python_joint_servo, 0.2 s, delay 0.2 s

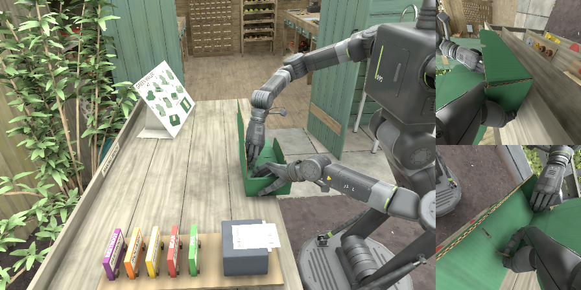R joints 63 34 -83 90 69 -53 -46, 488 -101 885, 34 -22 -91, -5 97 -25, 38, tips 12 37 125, 21 48 117, -1 132 116, -13 115 119, -28 95 107. L joints 23 42 -49 107 32 -35 -48, 480 135 886, 74 10 -67, -11 99 4, 12, tips 19 -39 125, 21 -65 125, 4 -66 125, -12 -65 121, -28 -78 110. Torso joints 394. Base. Camera 589 888 1519, 3 -86 -51, -100 0 -5
right.servo_j([1.096, 0.602, -1.457, 1.573, 1.207, -0.926, -0.801])
right.gripper.move(0.038)
right.move_thumb(0.012, 0.037, 0.125)
right.move_index(0.021, 0.048, 0.117)
right.move_middle(-0.001, 0.132, 0.116)
right.move_ring(-0.013, 0.115, 0.119)
right.move_little(-0.028, 0.095, 0.107)
left.servo_j([0.399, 0.733, -0.857, 1.864, 0.553, -0.603, -0.836])
left.gripper.move(0.012)
left.move_thumb(0.019, -0.039, 0.125)
left.move_index(0.021, -0.065, 0.125)
left.move_middle(0.004, -0.066, 0.125)
left.move_ring(-0.012, -0.065, 0.121)
left.move_little(-0.028, -0.078, 0.110)
torso.move(0.394)
base.move(0.000, 0.000, 0.000)

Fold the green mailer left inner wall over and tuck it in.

right.servo_j([1.105, 0.571, -1.486, 1.548, 1.169, -0.972, -0.774])
right.gripper.move(0.023)
right.move_thumb(0.017, 0.061, 0.116)
right.move_index(0.020, 0.037, 0.111)
right.move_middle(0.005, 0.124, 0.122)
right.move_little(-0.027, 0.095, 0.108)
left.servo_j([0.312, 0.716, -0.833, 1.831, 0.419, -0.472, -0.860])
left.gripper.move(0.000)
left.move_thumb(0.016, -0.051, 0.121)
left.move_index(0.021, -0.064, 0.125)
left.move_middle(0.004, -0.066, 0.124)
left.move_ring(-0.012, -0.066, 0.121)
left.move_little(-0.027, -0.065, 0.109)
torso.move(0.393)
